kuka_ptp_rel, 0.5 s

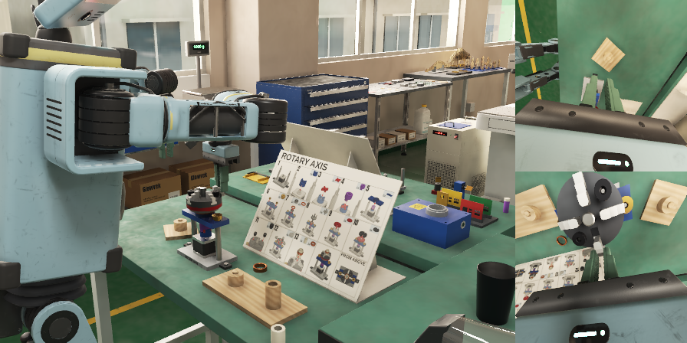R joints 93 12 -93 89 84 -87 80, 435 -3 192, -1 -2 -100, 5 100 -2, 10. L joints 82 45 -70 120 83 -102 -20, 383 195 259, 0 0 -100, 100 -2 0, 15. Torso joints 508. Base. Camera -389 -1135 643, 62 73 -28, 76 -65 -2

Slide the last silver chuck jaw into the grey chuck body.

R: PTP_REL {A1 -0.09, A2 0.06, A3 0.06, A4 0.64, A5 0.41, A6 -0.48, A7 0.49}
R: GRIP(0.3)
L: PTP_REL {A1 0.00, A2 0.02, A3 0.01, A4 0.07, A5 0.01, A6 -0.01, A7 0.05}
